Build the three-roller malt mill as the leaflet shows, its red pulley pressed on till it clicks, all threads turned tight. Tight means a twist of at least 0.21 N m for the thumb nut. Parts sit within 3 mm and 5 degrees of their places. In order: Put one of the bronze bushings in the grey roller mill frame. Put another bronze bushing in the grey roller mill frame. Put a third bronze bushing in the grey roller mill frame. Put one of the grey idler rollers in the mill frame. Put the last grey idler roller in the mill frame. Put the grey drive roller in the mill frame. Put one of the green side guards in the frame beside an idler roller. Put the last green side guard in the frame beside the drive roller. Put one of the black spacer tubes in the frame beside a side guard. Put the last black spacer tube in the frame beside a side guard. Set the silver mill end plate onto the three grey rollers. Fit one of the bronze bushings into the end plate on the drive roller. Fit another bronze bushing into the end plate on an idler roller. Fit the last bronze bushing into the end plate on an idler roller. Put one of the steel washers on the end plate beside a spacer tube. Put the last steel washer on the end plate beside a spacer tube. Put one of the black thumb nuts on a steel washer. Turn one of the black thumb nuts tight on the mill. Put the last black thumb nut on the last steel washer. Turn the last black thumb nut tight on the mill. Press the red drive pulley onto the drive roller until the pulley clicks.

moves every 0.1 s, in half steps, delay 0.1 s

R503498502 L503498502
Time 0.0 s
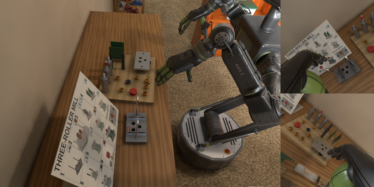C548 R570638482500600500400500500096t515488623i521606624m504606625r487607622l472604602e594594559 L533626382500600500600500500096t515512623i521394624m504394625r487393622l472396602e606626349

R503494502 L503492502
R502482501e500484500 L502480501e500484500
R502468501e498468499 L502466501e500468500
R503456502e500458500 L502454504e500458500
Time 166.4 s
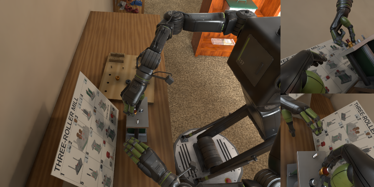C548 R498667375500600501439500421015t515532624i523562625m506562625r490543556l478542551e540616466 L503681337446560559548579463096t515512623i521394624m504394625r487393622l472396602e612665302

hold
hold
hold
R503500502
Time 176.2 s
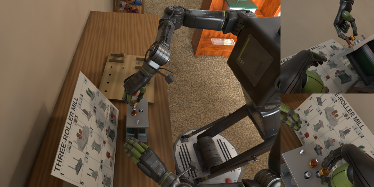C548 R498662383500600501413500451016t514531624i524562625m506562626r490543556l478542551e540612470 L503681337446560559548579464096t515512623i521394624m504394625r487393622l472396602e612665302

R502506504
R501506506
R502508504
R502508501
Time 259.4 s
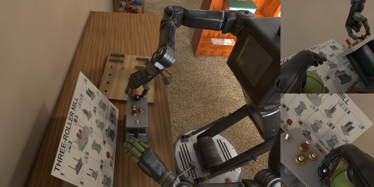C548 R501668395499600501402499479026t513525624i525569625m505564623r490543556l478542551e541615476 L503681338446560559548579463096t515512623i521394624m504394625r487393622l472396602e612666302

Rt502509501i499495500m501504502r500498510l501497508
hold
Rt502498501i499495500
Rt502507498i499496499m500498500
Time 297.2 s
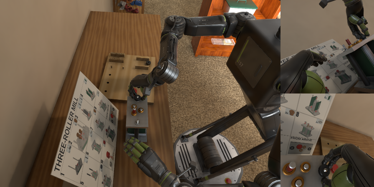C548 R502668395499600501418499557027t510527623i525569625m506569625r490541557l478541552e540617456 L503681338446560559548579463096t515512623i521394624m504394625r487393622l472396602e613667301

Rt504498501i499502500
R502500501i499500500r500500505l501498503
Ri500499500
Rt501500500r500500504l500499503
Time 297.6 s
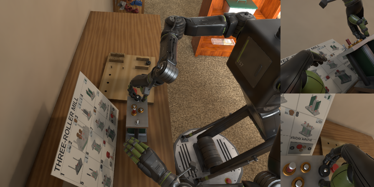C548 R502668395500600500419500558035t514522624i524572626m506571625r490540562l479539556e540617455 L503681337446560559548579463096t515512623i521394624m504394625r487393622l472396602e612667301

hold
hold
R503474502l500501501
R502452507500498500500t500496500i500504500m500504500e499462504 Le499500502
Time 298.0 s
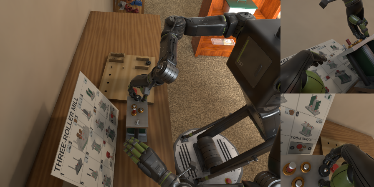C548 R502668395500600500418500558034t515522624i524571626m506571625r490540566l478538559e540617455 L503681337446560559548579463096t515512623i521394624m504394625r487393622l472396602e612667301

R507448533500494500500e500438536
R514460567500488500500e500450571
R519484590500484500500
R520506602500482500500
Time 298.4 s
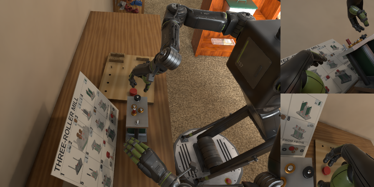C548 R504658404499600500415499552041t514518624i524575626m506575625r490540566l478539560e540607464 L503681337446560559548580463096t515512623i521394624m504394625r487393622l472396602e613667301

R520522604501482498500
R519524603501482498500e528512610
R521526600500482500500e540508612
R521526600500482500500e549508609
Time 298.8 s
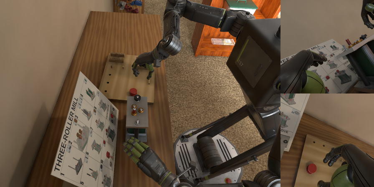C548 R507663427500600500408500540042t514518624i524575626m506575625r490540566l478539560e544609489 L503681337446560559548579463096t515512623i521394624m504394625r487393622l472396602e612667301

R522528603501482498500e559524609
R520524602500482500500
R519528603500482500500
R520528602501482498500
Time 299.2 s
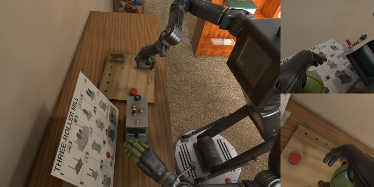C548 R512669449500600500404500527042t514518624i524575626m506575625r490540566l478539560e557612513 L503681338446560559548579463096t515512623i521394624m504394625r487393622l472396602e612666301

R520526602500482500500
R521528600500482500500
R521530600500482500500
R520532599500482500500
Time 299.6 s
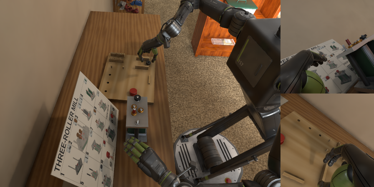C548 R516676472500600501401500513042t514518624i524575626m506575625r490540566l478539560e578615532 L503681338446560559548579463096t515512623i521394624m504394625r487393622l472396602e612667301

R518540595500482500500
R516548583500484500500
R512546553
R507540521500496500500
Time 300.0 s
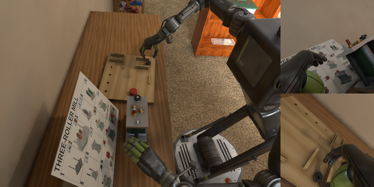C548 R519686491500600500400500500042t514518624i524575626m506575625r490540566l478539560e597616540 L503681338446560559548579463096t515512623i521394624m504394625r487393622l472396602e612666301

R502524504
hold
hold
hold
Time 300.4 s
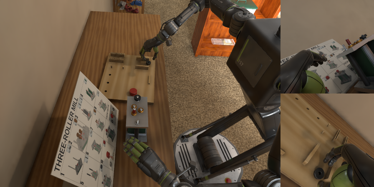C548 R519691492501600500400501499042t514518624i524575626m506575625r490540566l478539560e598616540 L502681338446560559548579463096t515512623i521394624m504394625r487393622l472396602e612666301

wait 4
R501496498
hold
hold
R501498498
R501508498
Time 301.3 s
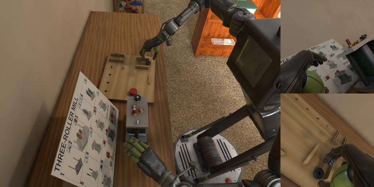C548 R519690492501600500400501499042t514518624i524575626m506575625r490540566l478539560e598616540 L503681338446560559548579463096t515512623i521394624m504394625r487393622l472396602e612666301

R503526500
R503536500t501512500i500488500m500488500
R502532497t501510499i499495499m500496499l501500499
R503520500t500505500i500496500m500496500l501500500
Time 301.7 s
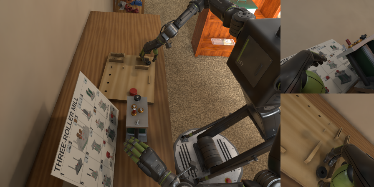C548 R519695492501600500400501499038t515520625i524573626m506573626r490540566l478539560e596617540 L503681338446560559548579463096t515512623i521394624m504394625r487393622l472396602e612666301

Rt500501500i500496500m500496500
Rt501512497i499491499m500492498r500500499l500500499
Rt502527491i498485496m499486495r500500497l500500497
Rt504536485i498483494m499484493
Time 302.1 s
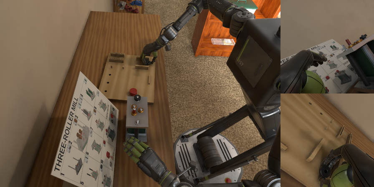C548 R519698492501600500400501499024t515527624i524566626m506566625r490540566l479539559e595618539 L503681338446560559548579463096t515512623i521394624m504394625r487393622l472396602e612666301

R501498498t504533486i498484494m499485493r500500497l501500497
Rt504531487i498483494m500484493r500500497
Rt504528489i497484494m500485494l501501498
Rt503525491i497485495m500486495r500500497l500500498
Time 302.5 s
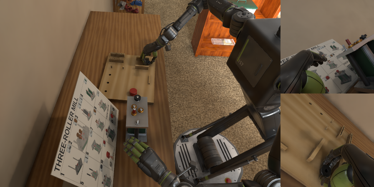C548 R519698492501600500400501499020t515530624i524565625m505566625r490540562l479539556e595618539 L503681338446560559548579463096t515512623i521394624m504394625r487393622l472396602e612666301

Rt503522492i497488496m500488496l500500498
Rt502520494i498489497m501490497r500501497l500500498
R503484500t502517495i499490497m501491497l500501498
R503462500t502516496i499491498m500492497
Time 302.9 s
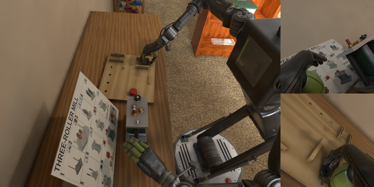C548 R519698492501600500400501499021t515529624i523565625m506566625r491540559l479540553e595618539 L503681338446560559548579463096t515512623i521394624m504394625r487393622l472396602e612666301

R499438492t502515496i499492498r499501498l500501499
R498420476500498500500t502515496m500493497l500501499
R495418451500496500500t502514496i499493498r499501499
R491432427500492500500r500502499
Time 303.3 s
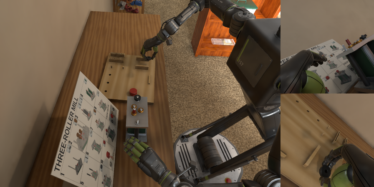C548 R519686490500600500400500499022t515528624i524565625m506566625r490542556l478541551e598616540 L503681338446560559548579463096t515512623i521394624m504394625r487393622l472396602e612666301

R489448410500490500500e434492477 Le500502500
R488462402500490500500t502515496i498492498
R487468399500488500500t502516495m499492497
R487474399500488500500
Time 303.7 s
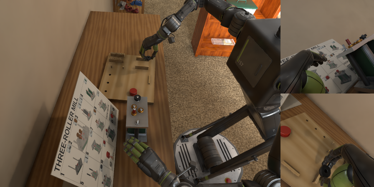C548 R516674471500600500400500492022t515528624i524565625m506566625r490543556l478541551e585615535 L502681338446560559549579463096t515512623i521394624m504394625r487393622l472396602e612667301

R487478399500488500500
R488478397500488500500t502517495i499490497e419488437
R488478397500488500500t502518495m500491497e423480433
R486476398499490502500t502519494i499489496
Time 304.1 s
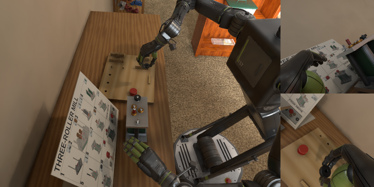C548 R513670449501600501402501483022t515529624i524565626m505566625r490543556l478541551e567613524 L503681338446560559548579463096t515512623i521394624m504394625r487393622l472396602e612667301

R488476397499490502500
R488476397499488502500i498490497
R487478399500488500500
R487478399500488500500t502520493m500490496e452486412
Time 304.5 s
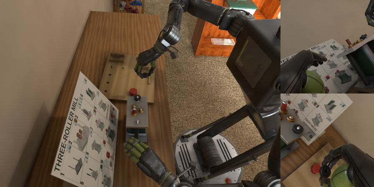C548 R510665426500600501403500475021t515529624i524565625m506565625r490543556l478541551e553610507 L503681337446560559548579463096t515512623i521394624m504394625r487393622l472396602e612667301

R487478399499488502500i498489497e461484414
R489478400499488502500t502520494
R489478400499488502500
R488474402499490502500
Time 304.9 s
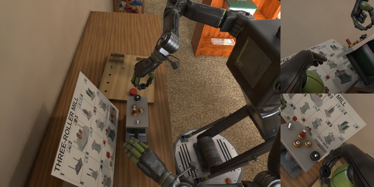C548 R507661403500600501406501466021t515529624i524565625m506565625r490543556l478541551e544608488 L503681337446560559549579463096t515512623i521394624m504394625r487393622l472396602e612667301

R488478402499490502500
R487482399499488502500e490494406
R488490402499488502500t502518494i498490497m500491497e497492406
R486498403499488502500t502518495
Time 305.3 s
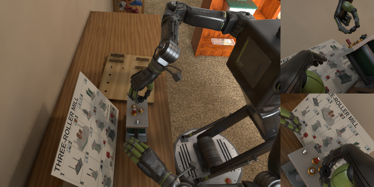C548 R504656380500600501409500458021t515529624i524565625m506565625r490543556l478541551e540606467 L503681337446560559549579463096t515512623i521394624m504394625r487393622l472396602e612667301

R490512424499492502500m500492497
R495526461497496500500i499490497
R497530490
R500514503
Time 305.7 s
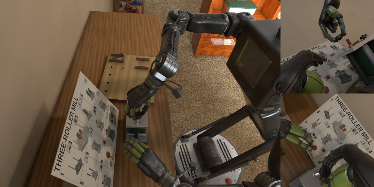C548 R502659363500600501412501452022t515528624i523565625m506565625r490543556l478541551e541609451 L503681337446560559548580464096t515512623i521394624m504394625r487393622l472396602e612667301

hold
Rt502517495i498491497
hold
R502498501
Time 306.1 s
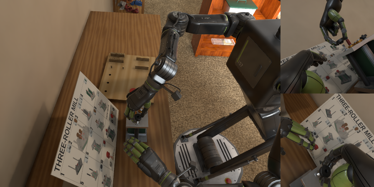C548 R502661364500600500412500452022t515528624i524565625m506565625r490543556l478541551e541610451 L503681337446560559548579463096t515512623i521394624m504394625r487393622l472396602e612667301

hold
R500500503t502518494i499490497
R503502502
R503504502
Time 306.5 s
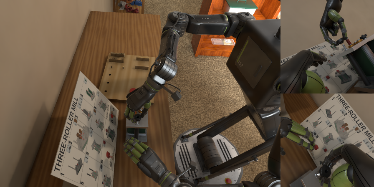C548 R502662363500600500412500452022t515528624i523565625m506565625r490543556l478541551e541610451 L503681337446560559548579463096t515512623i521394624m504394625r487393622l472396602e612667301

R502506501t502519494m500491496
R500508503t502520494i498489497m500490496
R502506504
R502504504t502521493
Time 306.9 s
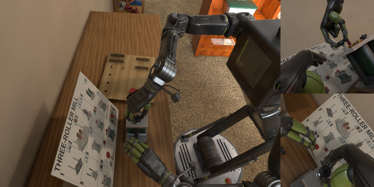C548 R502663363500600500412500452021t515528624i524565625m506565625r490543556l478541551e541611451 L503681337446560559548579463096t515512623i521394624m504394625r487393622l472396602e612667301

hold
R502498501
hold
hold
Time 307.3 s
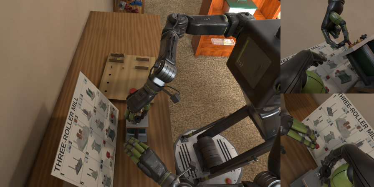C548 R502664363500600500412500452021t515528624i524565625m506565625r490543556l478541551e541611451 L503681337446560559548579463096t515512623i521394624m504394625r487393622l472396602e612667301

hold
Rt502520494m501491497
R504498505
hold
Rt502519494i499490497
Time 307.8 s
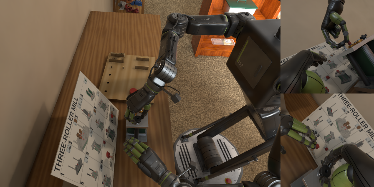C548 R502664364500600500412500452022t515528624i524565625m507565625r490543556l478541551e541611451 L503681337446560559548579463096t515512623i521394624m504394625r487393622l472396602e612667301

Rt502518495m499491497
Rt502517495i498491497m499492497
R502500501
R502506501t502516495
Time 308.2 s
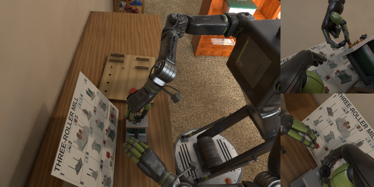C548 R502664364500600500412500452022t514528624i524565625m506566625r490543556l478541551e541611451 L503681337446560559548579463096t515512623i521394624m504394625r487393622l472396602e612667301

R502510504t502517495
R502510504t502518495
R503506502t501509498i499495499m500496499
Rt500499500i500499500m500499500
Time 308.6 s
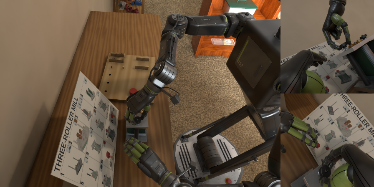C548 R502666364500600500412500452022t515528624i523565625m506566625r490543556l478541551e541613451 L503681337446560559548579463096t515512623i521394624m504394625r487393622l472396602e612667301

Rt500498500i500502500m500502500
Rt500496500i500504500m500504500
Rt500492500i500508500m500508500r500499502l500499501
Ri500508500m500508500r500496504l501497503
